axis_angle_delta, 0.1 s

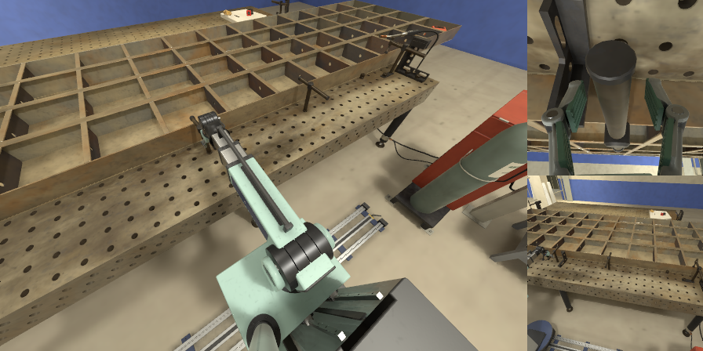R 742 -14 170, 48 -1 -87, -7 100 -5, 60. Base. Camera 16 130 823, 49 -32 -81, -55 -84 0

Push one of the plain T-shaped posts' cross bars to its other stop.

position: 0.0 0.0 0.0; gripper: 2.0
